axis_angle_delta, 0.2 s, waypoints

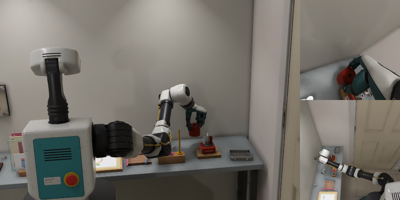R 633 -536 109, -1 1 -100, 59 -81 -1, 47, tips 15 14 125, 24 77 125, 6 76 125, -10 43 56, -22 42 51. Base. Camera -1294 -213 992, 93 -6 -36, -8 -100 -4

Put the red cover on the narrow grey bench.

position: 0.9 0.5 -4.5; rotation: 0.03 0.03 -1.00 2.0; gripper: 3.3; thumb: 0.1 1.6 -0.2; index: -0.1 -0.8 -0.1; middle: 0.0 -0.8 -0.2; ring: 0.0 0.0 0.0; little: 0.0 0.0 0.0
base: 0.0 0.0 0.0
